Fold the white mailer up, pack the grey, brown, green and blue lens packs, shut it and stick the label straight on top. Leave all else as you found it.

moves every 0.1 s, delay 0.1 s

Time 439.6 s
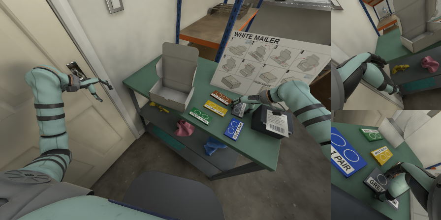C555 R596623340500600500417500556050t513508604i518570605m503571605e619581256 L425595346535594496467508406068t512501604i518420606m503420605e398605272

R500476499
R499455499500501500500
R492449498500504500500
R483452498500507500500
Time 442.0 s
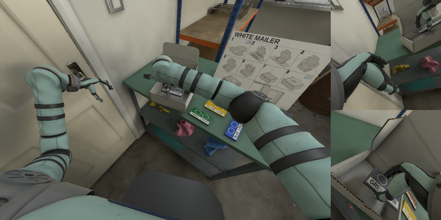C555 R503605362501600498543501590050t513508604i518570605m503571605e553562296 L425596346535594496467508406068t512501604i518420606m503420605e399605272

R504538503
R503525500
R502512499
hold
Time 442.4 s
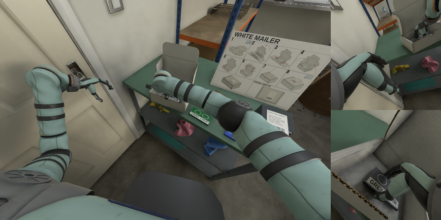C555 R503621365501600500544500590050t513508604i518570605m503571605e548569293 L425596346535594496467508406068t512501604i518420606m503420605e398605272

hold
hold
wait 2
R502498498
hold
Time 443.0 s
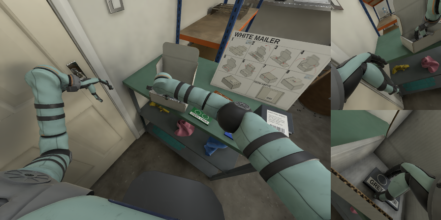C555 R503622365500600500544500590050t513508604i518570605m503571605e549570293 L425596346535594496467508406068t512501604i518420606m503420605e398605272

hold
R501498498
hold
Rt501513499i500491500m500495500
Rt500504500i500497500m500498500
Rt500499500i500501500m500501500
